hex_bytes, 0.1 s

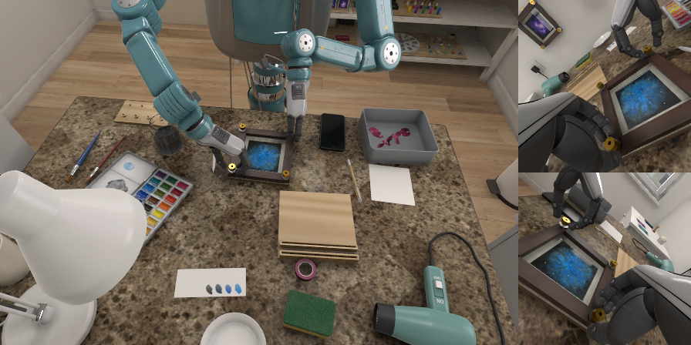R -73 624 493, -1 100 0, 96 1 -27, 24, tips 15 27 125, 24 66 125, 7 67 125. L 90 622 623, -1 100 0, -9 0 100, 24, tips 15 -27 125, 23 -66 125, 6 -67 126. Base. Camera 672, 0 80 60, 100 0 0

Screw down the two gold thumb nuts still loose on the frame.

8058007FD7FF8027CFBF18008008008008008008008008008008008007FA7FD7D4BEA800800800800800800800800800800800800
